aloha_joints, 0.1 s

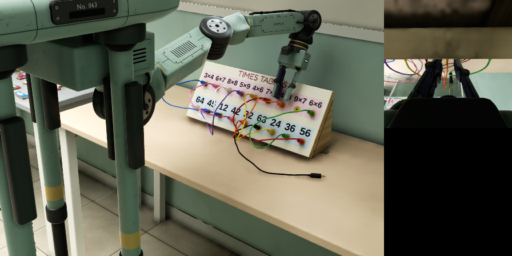R joints -7 107 115 35 -131 -115 -26, 808 -106 176, -44 1 -90, -1 -100 0, 26. Torso joints 621. Base. Camera -420 -721 636, 71 57 -40, 63 -77 3
[-0.124, 1.875, 2.000, 0.608, -2.284, -2.007, -0.454, 0.22, 0.621, 0.000, 0.000, 0.000]

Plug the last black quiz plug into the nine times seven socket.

[-0.167, 1.992, 2.008, 0.827, -2.330, -1.906, -0.454, 0.22, 0.621, 0.000, 0.000, 0.000]
